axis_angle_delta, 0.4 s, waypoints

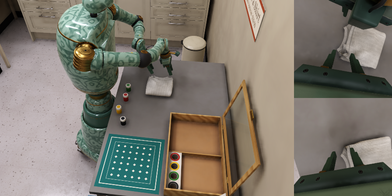R 482 137 66, 32 -9 -94, -3 -100 8, 44. L 354 137 68, 42 -8 -90, 7 -99 12, 44. Base. Camera 497 -1266 1261, -9 69 -72, 99 11 -1

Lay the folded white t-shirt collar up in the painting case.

right position: 0.0 -0.2 0.2; rotation: -1.00 0.01 -0.08 0.4
left position: 0.0 -0.1 0.2; rotation: -0.87 0.32 -0.37 0.1
base: 0.0 0.0 0.0
